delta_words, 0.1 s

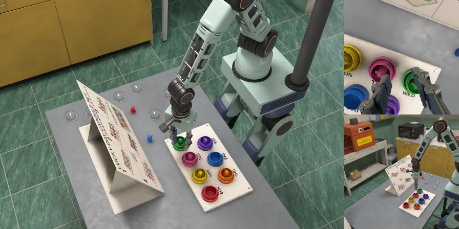R 28 1266 882, 1 100 0, -87 1 49, 40. Base. Camera 2160, 0 78 62, 100 0 0

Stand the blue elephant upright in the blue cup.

R left 47 away 26 cw 13 B500500500
